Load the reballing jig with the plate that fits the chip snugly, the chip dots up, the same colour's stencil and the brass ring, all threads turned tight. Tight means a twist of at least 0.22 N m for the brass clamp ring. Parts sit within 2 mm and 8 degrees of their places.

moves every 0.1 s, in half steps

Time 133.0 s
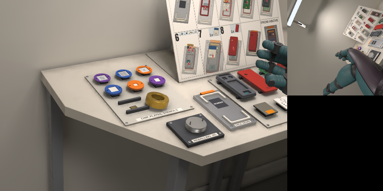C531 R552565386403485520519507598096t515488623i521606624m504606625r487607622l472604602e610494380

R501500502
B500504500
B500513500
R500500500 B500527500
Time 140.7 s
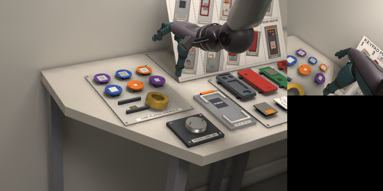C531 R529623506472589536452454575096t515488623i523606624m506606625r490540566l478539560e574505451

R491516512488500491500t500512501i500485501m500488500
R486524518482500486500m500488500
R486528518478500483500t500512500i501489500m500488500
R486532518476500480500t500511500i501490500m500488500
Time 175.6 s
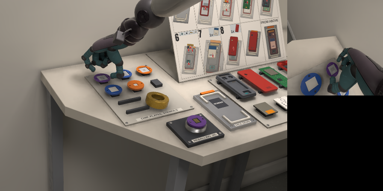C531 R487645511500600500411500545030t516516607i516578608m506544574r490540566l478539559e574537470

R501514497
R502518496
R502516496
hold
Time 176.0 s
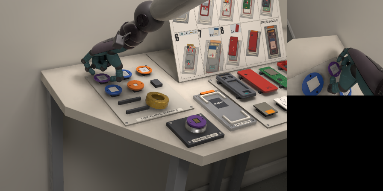C531 R487648510500600500411500545030t516516607i516578608m506544574r490540566l478539559e574539470

R502502499500500500500
hold
hold
hold
Rt501504499i501495500
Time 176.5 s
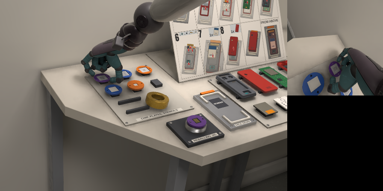C531 R487648510500600500411500545030t516516607i516578608m506544574r490540566l478539559e573539470

hold
Rt501504499i501495500
Rt500501500i500499500
Rt500504499i500497498m500500498r500500498l501500499
Rm500500497r500500497l501500497
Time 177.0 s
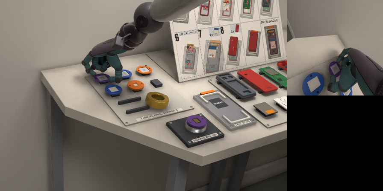C531 R487648510500600500411500545025t516519606i517574607m506544573r490540565l479539559e573539470

R505490497502500503500t500504499i500496499m500500497r500500497
R511478491507500507500t500504500m500500497r500500497l501500497
R520466483514500515500i500495499m500500497r500500497
R531462471521500522500i501495499m500500497r500500497l501501498
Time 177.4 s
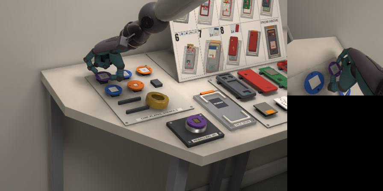C531 R488645509495600505411493545025t516519607i516574607m506544569r490540561l479539555e573535469

R542464465525500529500t501505499m500500497r500501497l500501498
R548468460528500534500
R553474460531500535500m500500497r500501498l500500498
R555478459531500535500
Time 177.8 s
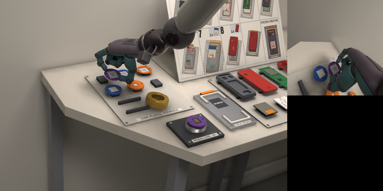C531 R495640503476595521414470541025t517519607i517574608m506544565r490541558l479540553e569523461

R561478455528502530500
R572478446520502521500t500505499m500501498r500501498l500501499
R584478434
R594478425502500503500
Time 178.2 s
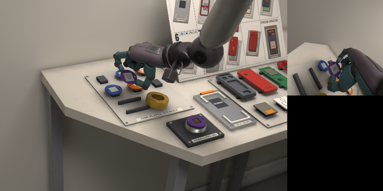C531 R506636494466589531419456538025t517519607i517574608m506545563r490542556l478541551e568519458

R602482418498500497500r499501499l500501499
R605486416
R604490414497500495500
R603496415495500496500
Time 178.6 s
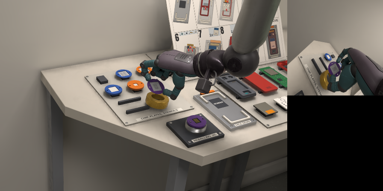C531 R523634481468590530418458539025t517519607i517574608m506545563r490542556l478542551e572512456

R593498423492500491500
R579502437485498483500
R564502448477498474500
R555506456471500469500
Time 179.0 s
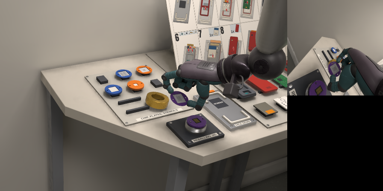C531 R536635470477595521414470541025t517519607i517574608m506545563r490542556l478542551e575508455

R552510458470500467500
R550516459468500468500
R543520466472500470500
R534524474478500476500
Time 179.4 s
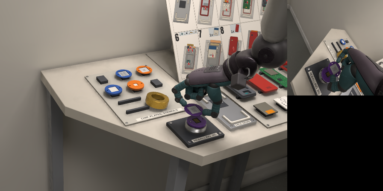C531 R545638463494600505411493545025t517519607i517574608m506545563r490542556l478542551e579501451

R521522485485500483500
hold
R505506497
hold
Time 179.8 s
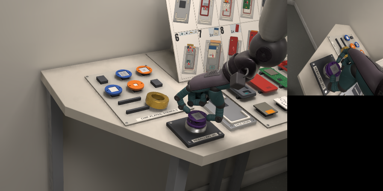C531 R546640461500600500411500545025t517519607i517574608m506545563r490542556l478542551e580501452

hold
hold
R502506499499498503500
R502512499499496506500
R502516499
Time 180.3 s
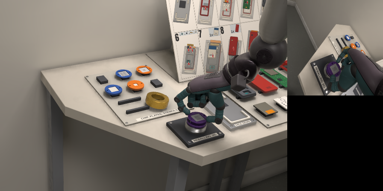C531 R546642461498600499410499544025t517519607i517574608m506545563r490542556l478542551e580502453

R502512499500496504500
R502508499
hold
hold
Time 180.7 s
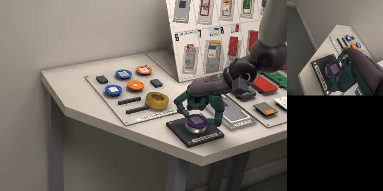C531 R546643461497600500410498543025t517520607i517574608m506545563r490542556l478542551e580505455

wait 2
Rt499503499i500496499
Rt500501500i500499500
Rt500499500i500501500
Rt499497501i500503500
Rt500496501i500504500
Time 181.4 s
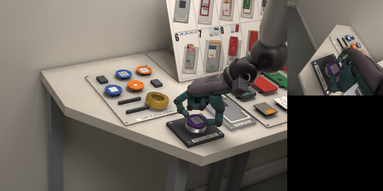C531 R546643461497600500410498543028t516518607i516576608m506545563r490542556l478542551e580505455

Rt500498500m500500502r500499502l500499501
Rm500499506r501497503
Rr500499505l501498505
R503496501500502500500t500499500m500500506r500499504l501499504
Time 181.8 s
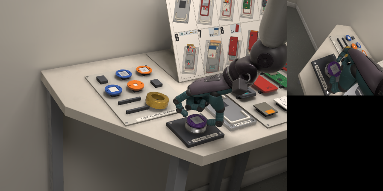C531 R546643461497600500410498543030t516516607i516578608m506544569r490540560l478540554e580505455

R503488501504504502500m500500505l501498504
R503478498506508506500m500500504r500501504l501499503
R502472496510514513500m500500503r500500504
R504472495515520517500r500501503l500500502
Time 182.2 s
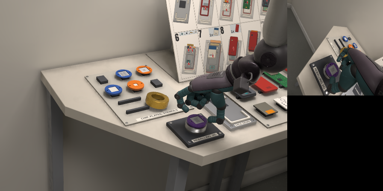C531 R546640461493600503412492547031t516516607i516578608m506544574r490540565l479539558e579503454

R504474495517526520500r500500502
R507474496518528522500l500500501
R507474496518528524500
R508474497519528526500
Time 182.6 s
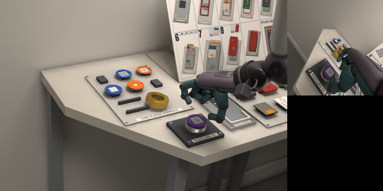C531 R546636461482597515423476559031t516516607i516578608m506544574r490541566l479539559e576505453

R507476496517528527500
R505478497516526525500
R505484497512518519500
hold
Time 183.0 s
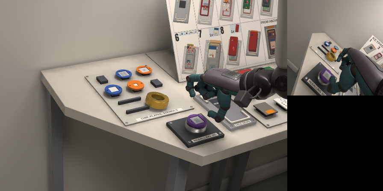C531 R546632461472592526435462566031t516515607i516578608m506544574r490541566l479539559e572511456

hold
hold
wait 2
Rt500498503i500503505m500499504
Rt502492512i501512514m499502521
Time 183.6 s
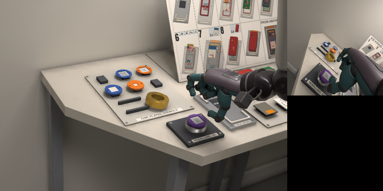C531 R546632461472592527436461566032t516515608i516579609m506544575r490541566l479539559e572512456

Rt501482516i504522515m498522542
Rt499477511i504523508m499555543
Rt500482503i506510503m501552526
Rt498492499m502537506
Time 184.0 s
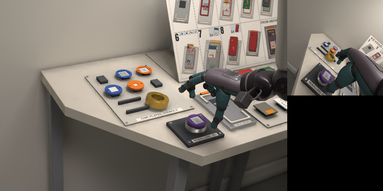C531 R546632461472592527435461566092t517491624i521606624m505590626r490541566l479539559e572512456

Rt498497499i503500500m501516500
hold
hold
hold
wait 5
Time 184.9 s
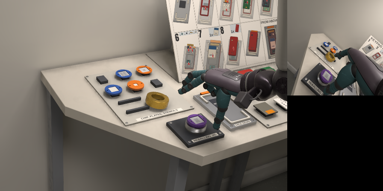C531 R546632461472592527435461566096t515488623i524602625m506606626r490541566l479539559e572512456

R491488512500498500500t500510502i500491500m500490500
R476480529502496499500i500490500m500489500
R454478555504492500500t500508501i500491500m500489500
R437484572504490500500t500504500m500496500
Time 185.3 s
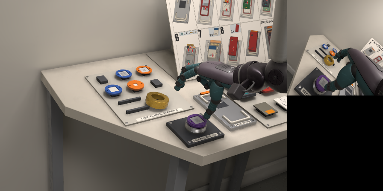C531 R541630467471592527434460563080t515498625i524592626m506594626r490541566l479539559e574508454

R433494577498488497500t500503500i500499500m500497500
R436502575490488492500t500503500
R444508565478488488500
R453512557469488484500t500507501i500498500m500496500r500500497l500501498
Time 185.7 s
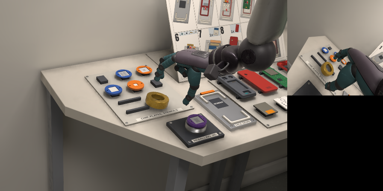C531 R531631478474595518428468561075t515502625i524591626m506592626r490541566l479539559e577504453

R459518551463488483500t500501500i500501500m500499500r500499500l500501501
R466524547462488481500t500504500i500498500m500497500r500500499l501500500
R475534539466490483500t500498500i500500499m500500499r500500501l501500501
R485536528473492486500t500503500i500497500m500498500r500501499l500500499
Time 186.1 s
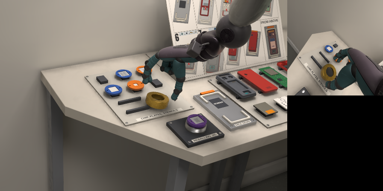C531 R525636485483599497421488561070t515504625i524590625m506589625r490540565l479539559e584505458

R493526516482496490500t500498499i500502500m500502500r500500501l500500501
hold
R501504502
hold
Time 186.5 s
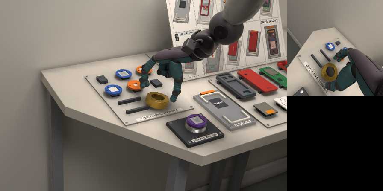C531 R524638486487599491420495560073t515503624i524591626m506591625r490540566l479539560e588509463

hold
hold
R501508497498500501500t500504500i500496500m500496500
R500518496
R497524495i501500500m500499500
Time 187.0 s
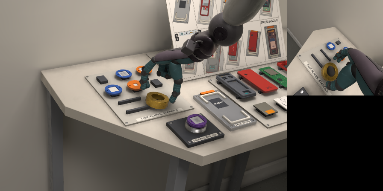C531 R524640486487599490420495560068t515505624i524588626m506588625r490540566l479539560e588510463

R497524495t500508500i500498500m500497500r500500499l500500499
R498518497t500501500m500499500r500500501l501500500
R501512497i500498500l501500500
Rt500497500r500500501
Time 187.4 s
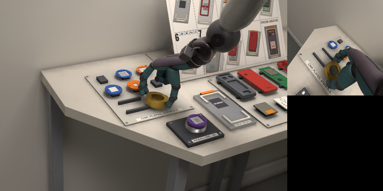C531 R523643486486599490420495560063t515508624i524587626m506586625r490540566l479539560e586513464

hold
hold
hold
Rt500506500i500495500m500495500
hold
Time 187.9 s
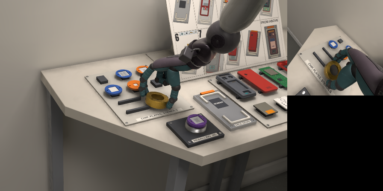C531 R523644486486599490420495560059t515510624i524584626m506584625r490540566l479539560e585513464

Rt500506500i500495500m500495500
Rt500505500i500495500m500495500
Rt500499500i500495500m500495500
Rt500503500i500499500m500499500r500500499
Rt501513499i499496499m500496499r500500497l500500498
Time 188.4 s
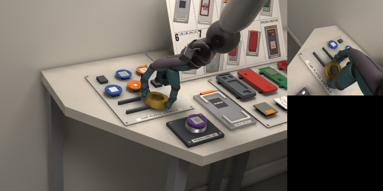C531 R523644486486599490420495560054t515511624i524579626m506580626r490540566l479539560e585513464

Rt501522497i499493499m500493498l500500497
R503490498504498502500t501523497i499490499m500490498r500500497
R506472494510496505500t501523496i499488498m500488497r500500497l500500497
R512458485520494509500r500500497
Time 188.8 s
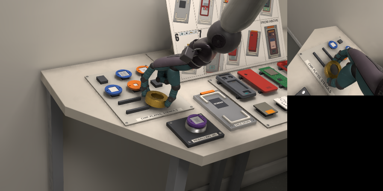C531 R524642486486599492420493559051t515514624i524580625m506580625r490540562l479539556e585512464

R519450474529492513500r500500497l501501498
R530450465537490514500i499489499r500500497l501501498
R537456458541488517500
R543462452543488516500r500501498l500500498
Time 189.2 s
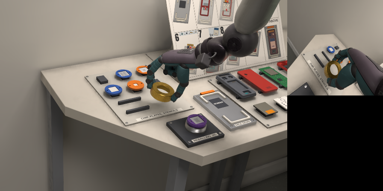C531 R527634481478597509418476552050t515514624i524579625m506580625r490540559l479540553e582506457

R547470447542488514500
R549476446530488507500
R549482446511486491500r499501498l500501499
R547488450492484479500
